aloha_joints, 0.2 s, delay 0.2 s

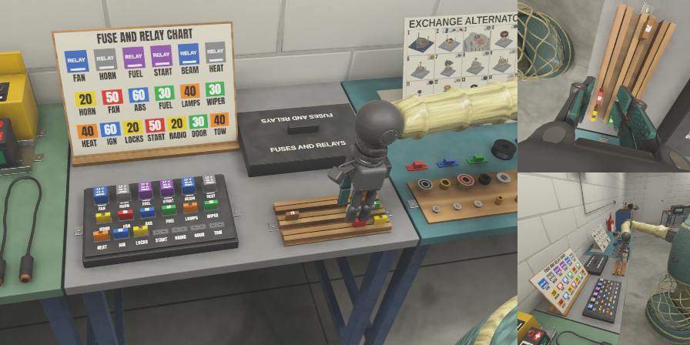R joints 99 59 87 131 96 91 7, 553 -207 891, 1 0 -100, 90 -43 1, 40. Torso joints 523. Base. Camera 109 450 1747, 53 -46 -71, -60 -79 6
[1.720, 1.035, 1.525, 2.282, 1.674, 1.580, 0.126, 0.35, 0.523, 0.000, 0.000, 0.000]

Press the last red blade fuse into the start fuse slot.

[1.704, 1.100, 1.503, 2.318, 1.647, 1.571, 0.094, 0.35, 0.524, 0.000, 0.000, 0.000]
